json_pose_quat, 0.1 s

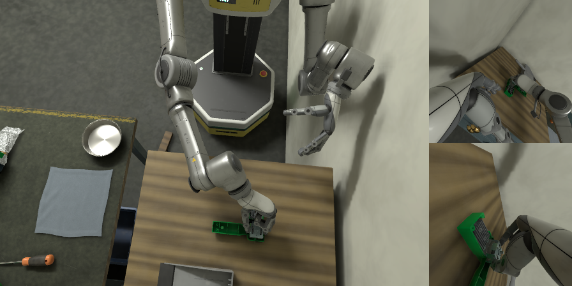R 882 115 46, 71 1 -71, 3 100 4, 21, tips 14 24 134, 17 74 135, 7 49 68, -11 47 61. L 611 194 159, 33 -87 -37, -79 -46 39, 104, tips 9 10 133, 25 -112 135, 6 -113 135, -11 -113 131. Camera 924 -3 936, -31 -4 -95, -10 100 -1
{"right": {"position": [0.882, 0.115, 0.046], "rotation": [0.383, 0.022, 0.923, 0.015], "gripper": 0.021, "thumb": [0.014, 0.024, 0.134], "index": [0.017, 0.074, 0.135], "middle": [0.007, 0.049, 0.068], "ring": [-0.011, 0.047, 0.061]}, "left": {"position": [0.611, 0.194, 0.159], "rotation": [0.411, 0.766, -0.314, 0.381], "gripper": 0.104, "thumb": [0.009, 0.010, 0.133], "index": [0.025, -0.112, 0.135], "middle": [0.006, -0.113, 0.135], "ring": [-0.011, -0.113, 0.131]}}

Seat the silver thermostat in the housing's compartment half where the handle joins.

{"right": {"position": [0.883, 0.115, 0.046], "gripper": 0.022, "index": [0.017, 0.076, 0.136], "middle": [0.007, 0.048, 0.068]}, "left": {"rotation": [0.410, 0.766, -0.315, 0.381]}}
